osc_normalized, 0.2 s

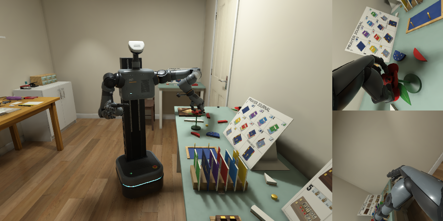R 533 -248 229, 81 56 17, 58 -82 -5, 96, tips 17 -13 122, 29 106 123, 6 107 125, -18 107 121. L 534 304 129, -15 25 -96, -91 -41 3, 17, tips 17 -23 107, 26 -69 109, 6 -44 75, -13 -40 66. Base. Camera 1555 -439 538, -86 41 -31, 43 90 1

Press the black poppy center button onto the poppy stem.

[0.000, 0.000, 0.000, 0.000, 0.000, 0.000, -1.00, 0.000, 0.000, 0.000, 0.000, 0.000, 0.000, 0.000, 0.000, 0.000, 0.000, 0.000, 0.000, -0.054, 0.079, 0.131, 0.034, -0.029, 0.042, 0.65, 0.000, 0.000, 0.000, 0.000, 0.000, 0.000, 0.000, 0.000, 0.000, 0.000, 0.000, 0.000, 0.000, 0.000, 0.000]
